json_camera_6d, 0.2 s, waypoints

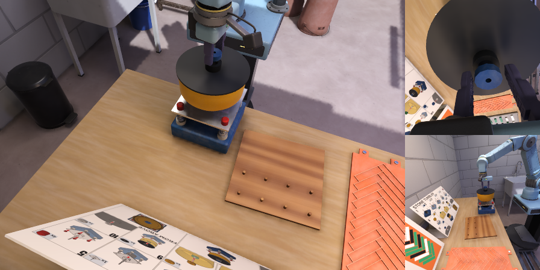R 16 -161 553, -3 58 82, 49 -71 52, 39. Base. Camera 605, 3 -58 -82
{"arm": {"position": [0.016, -0.161, 0.553], "rotation": [-0.873, -0.412, 0.260, 0.486, -0.706, 0.515], "gripper": 0.039}, "base": [0.000, 0.000, 0.000]}

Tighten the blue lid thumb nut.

{"arm": {"position": [0.024, -0.158, 0.551], "rotation": [-0.999, -0.054, 0.002, 0.045, -0.815, 0.577], "gripper": 0.039}, "base": [0.000, 0.000, 0.000]}
